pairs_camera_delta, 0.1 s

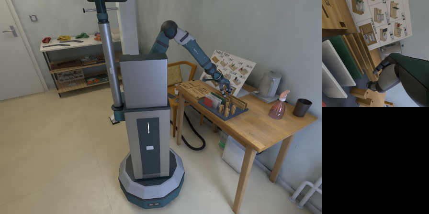R 459 -85 1224, 28 94 18, 82 -33 47, 16, tips 15 25 124, 15 69 125, 6 43 74. Base. Camera 1475, -2 -83 -56

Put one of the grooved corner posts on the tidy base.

position x=+0 y=+25 z=-39 rotation rx=-0.4 ry=+3.6 rz=+2.4 thumb thumb_x=+0 thumb_y=+0 thumb_z=+0 index index_x=+0 index_y=+0 index_z=+0 middle middle_x=+0 middle_y=+0 middle_z=-1 | base forward=+0 left=+0 turn_left=+0.0
